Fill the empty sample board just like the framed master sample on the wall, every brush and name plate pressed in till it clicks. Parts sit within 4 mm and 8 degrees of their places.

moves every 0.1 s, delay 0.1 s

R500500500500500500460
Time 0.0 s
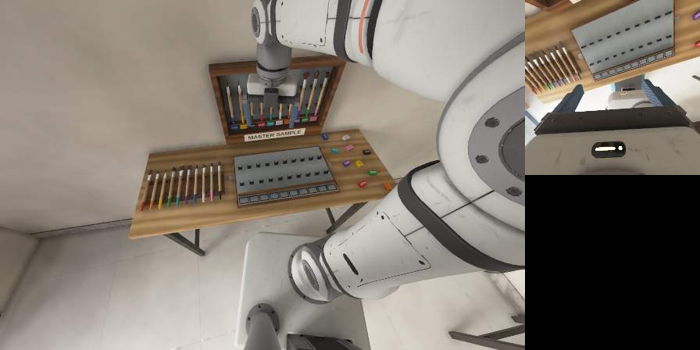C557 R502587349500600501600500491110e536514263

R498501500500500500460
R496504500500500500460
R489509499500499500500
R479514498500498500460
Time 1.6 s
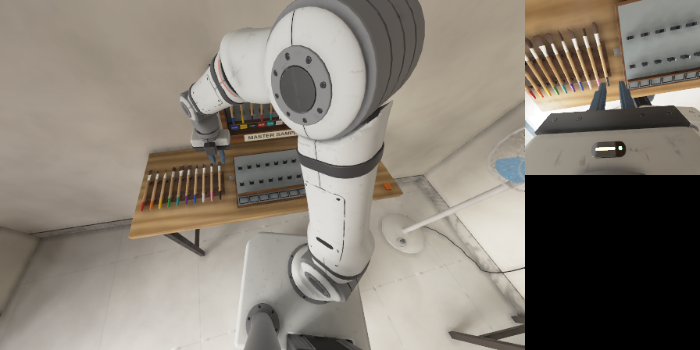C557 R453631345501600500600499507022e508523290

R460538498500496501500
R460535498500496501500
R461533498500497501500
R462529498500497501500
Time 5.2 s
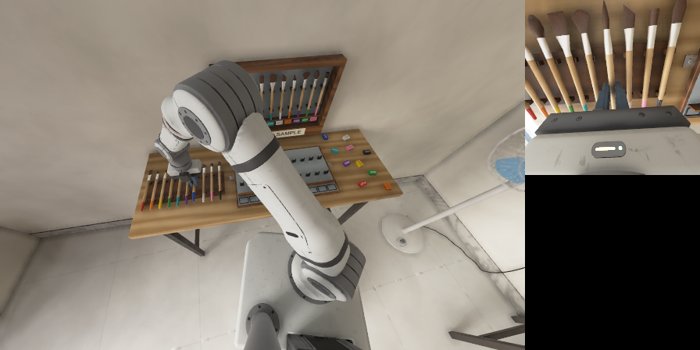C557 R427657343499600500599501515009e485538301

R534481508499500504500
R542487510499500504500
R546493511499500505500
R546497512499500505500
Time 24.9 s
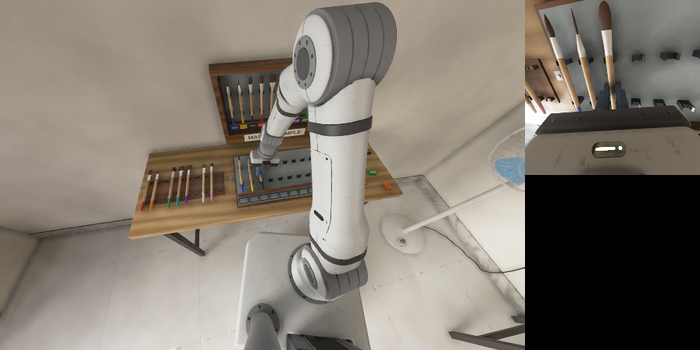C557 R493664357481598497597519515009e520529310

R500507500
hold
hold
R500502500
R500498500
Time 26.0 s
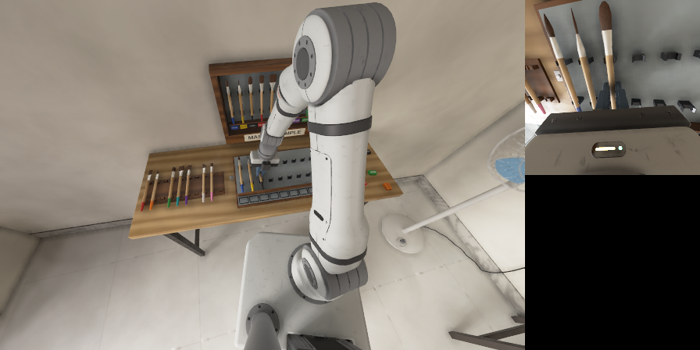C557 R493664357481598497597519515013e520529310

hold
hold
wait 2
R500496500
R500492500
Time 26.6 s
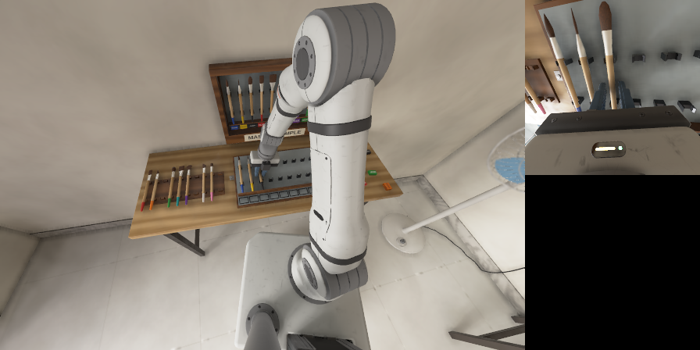C557 R493664357481598497597519515022e521528309

R499486499
R495482499
R484480497500500499500
R472481495
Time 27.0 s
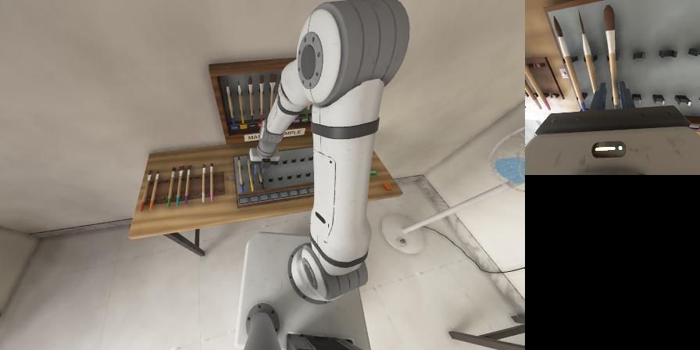C557 R490657356481598497597519515022e521526304

R459485492500500498500
R450489491500500498500
R444494490500500497500
R443498490500500497500
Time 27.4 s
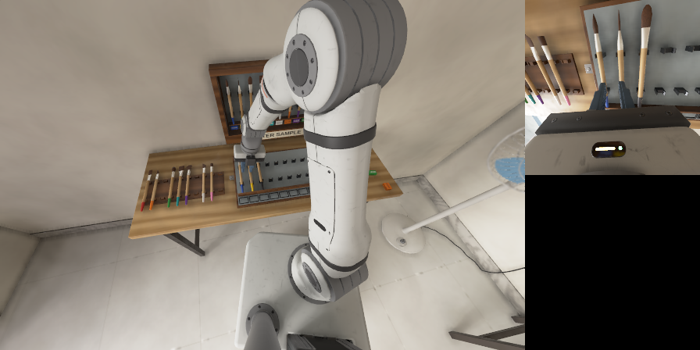C557 R473652353484599498598516516022e513526300

R443500490500500498500
R443500489500500498500
R443500489500500498500
R443500490501500498500
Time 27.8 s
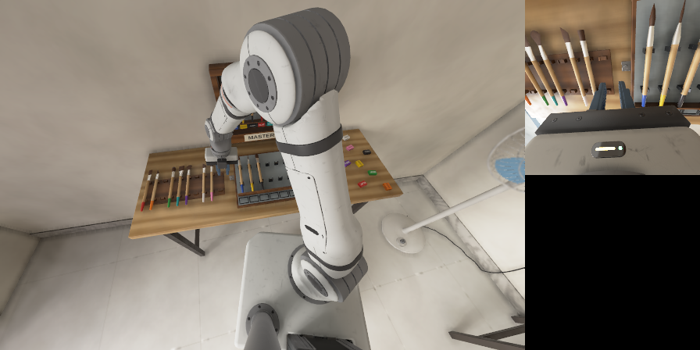C557 R449652349489599498598511515022e500530300

R443500490501500498500
R443500490500500498500
R443500489500500498500
R443500490500500498500
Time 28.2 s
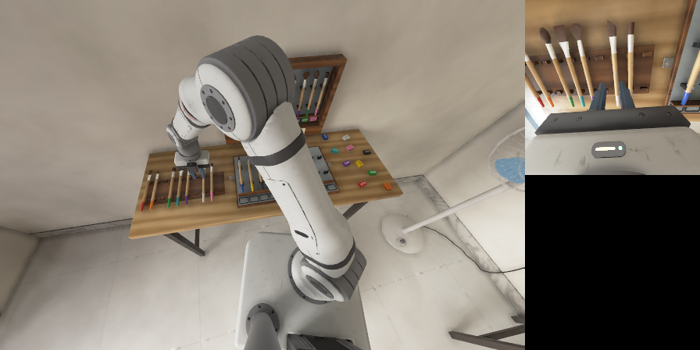C557 R426652345493600499599508515022e486537300

R443500490
R443501490500500498500
R444503489500500498500
R443505489501500498500
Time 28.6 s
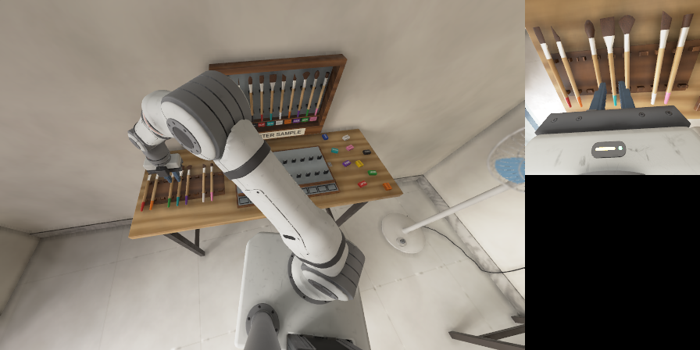C557 R402652340496600499599504515022e471548299

R445508490501500498500
R448510491
R459512493500500499500
R471511495500500499500
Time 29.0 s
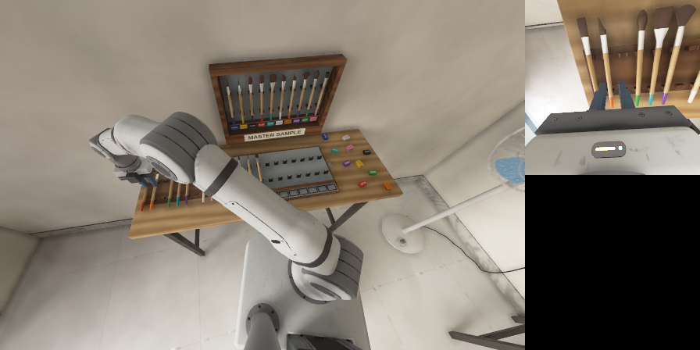C557 R378656335500600500599500515022e458565299

R484509497
R494506499
R499503500
hold
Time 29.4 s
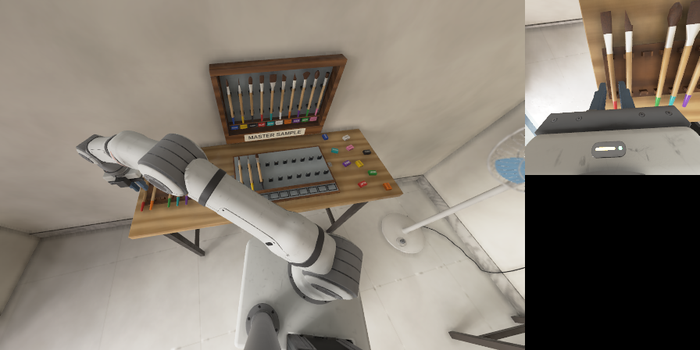C557 R374659335500600500599500515022e454571299

hold
hold
R501503499500499500500
R501508498
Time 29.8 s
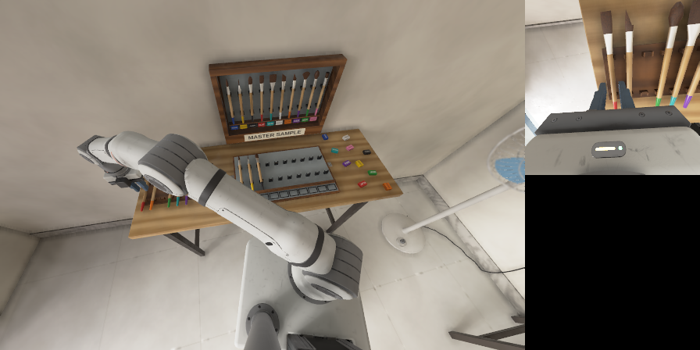C557 R374659335500600500599500515022e454571299

R501513497
R501515498
R501513499
R500508500
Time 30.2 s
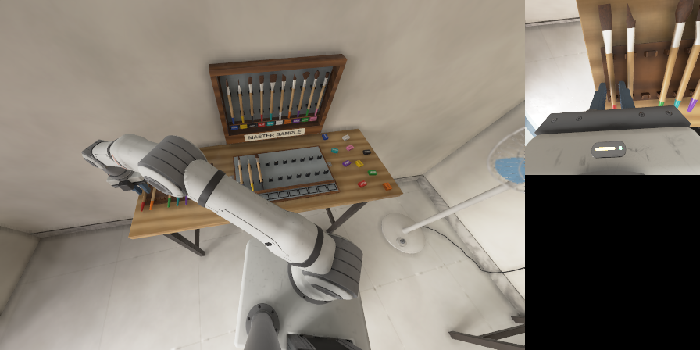C557 R374664334500600500599500516022e454572299

R500503500
R500501500
R500500500500500500478
hold
hold
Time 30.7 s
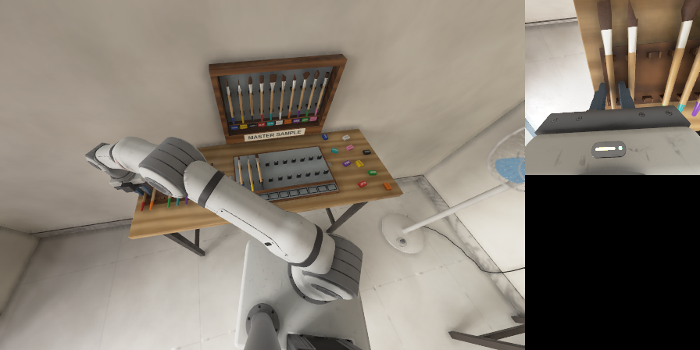C557 R374666334500600500599500516022e453573299

hold
hold
hold
hold
hold
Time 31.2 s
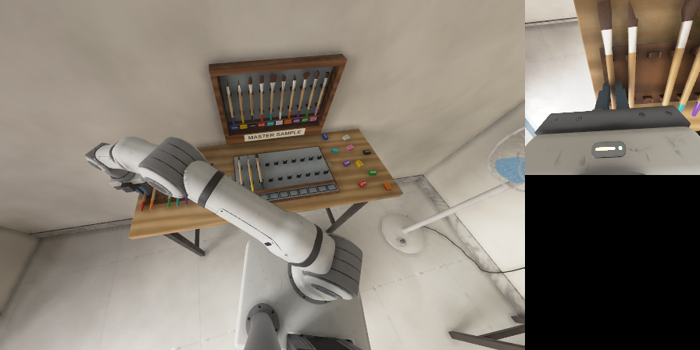C557 R374666334500600500599500516009e453573299

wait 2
R500495500
R501490500
R502483500
R505479501
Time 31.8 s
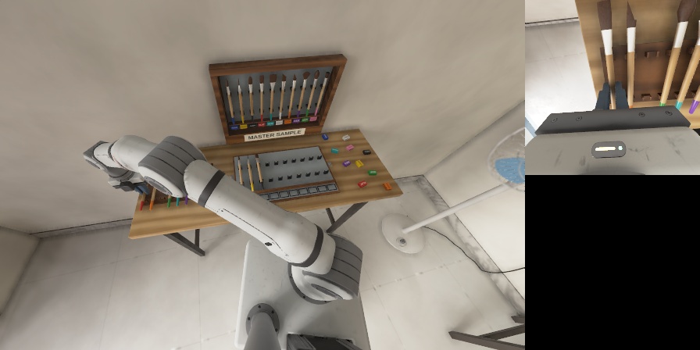C557 R375661334500600500599500516009e454571299

R515477503500500501500
R528477506
R542481508500500502500
R551487510500500502500
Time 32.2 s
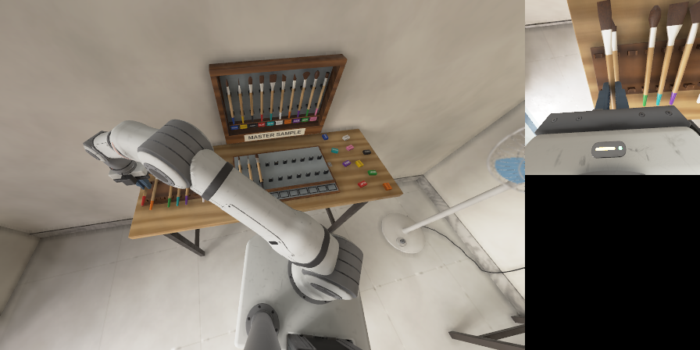C557 R385653336498600500599502516009e463558299

R555493511500500502500
R556497511499500502500
R556499511
R557499511500500501500
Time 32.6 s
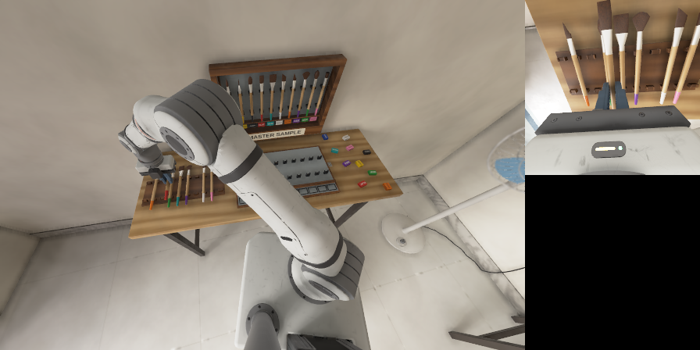C557 R408652341495600499599506516009e478543299

R556499511500500502500
R556500511499500502500
R556500511499500502500
R556500511500500502500
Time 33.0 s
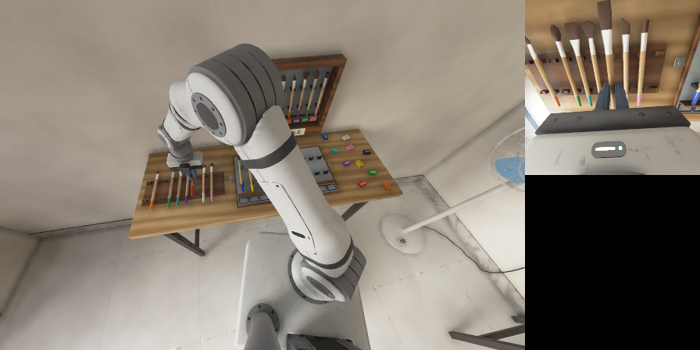C557 R431652345491600498598509516009e491534300

R556499511500500502500
R556500511500501502500
R556500511
R556499511500500501500
